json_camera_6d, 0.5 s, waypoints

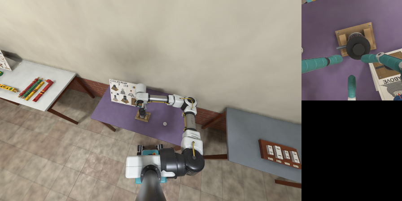R -72 60 1050, 1 48 88, -49 -76 42, 40, tips 0 -27 199, 23 13 199, -23 13 199. Base. Camera 1216, 0 -48 -88
{"arm": {"position": [-0.072, 0.060, 1.050], "rotation": [-0.870, 0.435, -0.231, -0.492, -0.762, 0.420], "gripper": 0.040, "thumb": [0.000, -0.027, 0.199], "index": [0.023, 0.013, 0.199], "middle": [-0.023, 0.013, 0.199]}, "base": [0.000, 0.000, 0.000]}

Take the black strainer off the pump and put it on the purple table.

{"arm": {"position": [-0.099, 0.062, 1.054], "rotation": [-0.925, 0.335, -0.179, -0.380, -0.811, 0.445], "gripper": 0.046, "thumb": [0.000, -0.029, 0.200], "index": [0.026, 0.015, 0.200], "middle": [-0.025, 0.014, 0.200]}, "base": [0.000, 0.000, 0.000]}
